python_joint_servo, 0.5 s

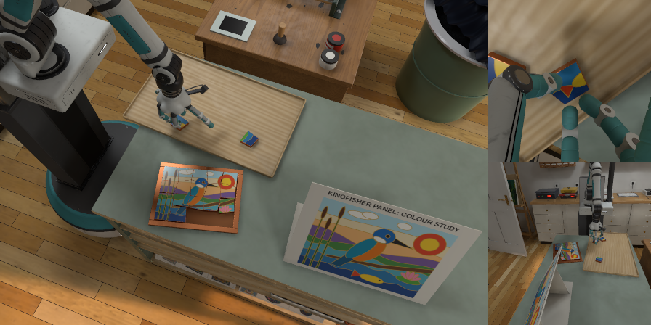R joints -8 22 131 0 28 113, 445 57 50, 0 0 -100, -25 -97 0, 24, tips 0 -26 147, 112 -36 129, 13 11 145, -10 14 147, -112 -36 129. Torso joints 683. Base. Camera 842 -515 1113, -11 42 -90, 94 34 4
arm.servo_j([-0.146, 0.382, 2.281, -0.007, 0.480, 1.977])
arm.gripper.move(0.024)
arm.move_thumb(0.000, -0.026, 0.147)
arm.move_index(0.112, -0.036, 0.129)
arm.move_middle(0.013, 0.011, 0.145)
arm.move_ring(-0.010, 0.014, 0.147)
arm.move_little(-0.112, -0.036, 0.129)
torso.move(0.683)
base.move(0.000, 0.000, 0.000)

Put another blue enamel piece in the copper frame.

arm.servo_j([-0.146, 0.382, 2.280, -0.006, 0.480, 1.974])
arm.gripper.move(0.045)
arm.move_thumb(0.000, -0.037, 0.147)
arm.move_index(0.112, -0.036, 0.130)
arm.move_middle(0.017, 0.023, 0.147)
arm.move_ring(-0.016, 0.022, 0.147)
